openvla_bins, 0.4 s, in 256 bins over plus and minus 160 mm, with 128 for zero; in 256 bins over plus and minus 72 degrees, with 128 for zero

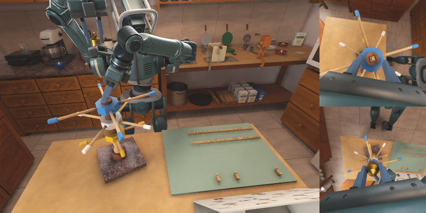R -227 -234 582, 3 83 56, 91 -26 33, 33. L -186 -46 592, -47 72 51, 4 -57 82, 58. Base. Camera 655, -3 -83 -56

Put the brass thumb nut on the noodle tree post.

88 184 114 128 129 129 1 170 98 126 128 128 128 135 128 128 128
